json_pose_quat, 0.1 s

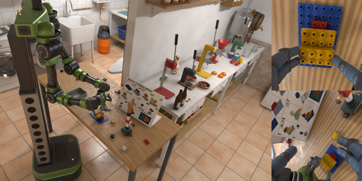R 458 -327 244, 58 31 -75, -33 -76 -56, 76, tips 0 -47 145, 12 46 147, -12 46 147. L 397 -186 63, 1 2 -100, -91 -42 -2, 57, tips 0 36 144, 12 -38 147, -12 -38 146. Base. Camera 133 -1497 1259, 34 74 -58, 93 -33 12
{"right": {"position": [0.458, -0.327, 0.244], "rotation": [0.242, -0.903, 0.249, -0.254], "gripper": 0.076, "thumb": [0.000, -0.047, 0.145], "index": [0.012, 0.046, 0.147], "middle": [-0.012, 0.046, 0.147]}, "left": {"position": [0.397, -0.186, 0.063], "rotation": [0.011, -0.844, 0.537, 0.000], "gripper": 0.057, "thumb": [0.000, 0.036, 0.144], "index": [0.012, -0.038, 0.147], "middle": [-0.012, -0.038, 0.146]}, "base": [0.000, 0.000, 0.000]}

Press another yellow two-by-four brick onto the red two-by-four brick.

{"left": {"position": [0.398, -0.186, 0.053], "rotation": [0.010, -0.844, 0.536, -0.001], "gripper": 0.042, "thumb": [0.000, 0.002, 0.133], "index": [0.012, -0.007, 0.139], "middle": [-0.012, -0.007, 0.139]}}
